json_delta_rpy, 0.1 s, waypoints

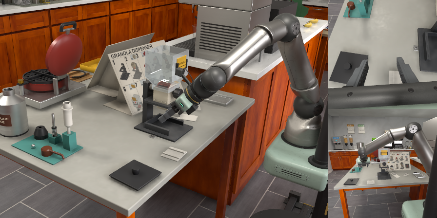R 414 508 183, 69 12 -72, 17 -99 1, 56. Base. Camera -173 1479 709, 48 -78 -41, -84 -54 4

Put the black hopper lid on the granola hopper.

{"arm": {"position": {"x": -3.7, "y": 81.9, "z": -61.1}, "rotation": {"roll": 0.1, "pitch": -0.2, "yaw": 0.4}}, "base": {"forward": 0.0, "left": -0.1, "turn_left": 0.0}}
